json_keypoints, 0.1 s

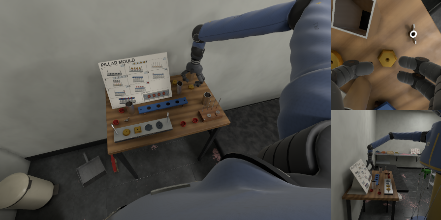R 781 -511 46, 1 0 -100, -77 -63 0, 42, tips 0 -33 158, 15 31 160, -15 32 161. Head -22 53. Camera 125 -37 783, 55 -22 -81, -38 -92 0
{"arm": {"points": [780.3, -510.7, 166.2, 805.0, -491.2, 46.3, 756.8, -530.6, 46.2], "thumb": [0.0, -33.1, 158.4], "index": [15.2, 31.3, 160.3], "middle": [-15.2, 32.1, 160.6]}, "head": [-0.390, 0.932]}

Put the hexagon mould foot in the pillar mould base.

{"arm": {"points": [779.0, -511.2, 161.9, 803.9, -491.5, 42.0, 756.1, -531.6, 41.7], "thumb": [0.0, -33.2, 158.3], "index": [15.2, 31.4, 160.2], "middle": [-15.2, 32.2, 160.5]}}
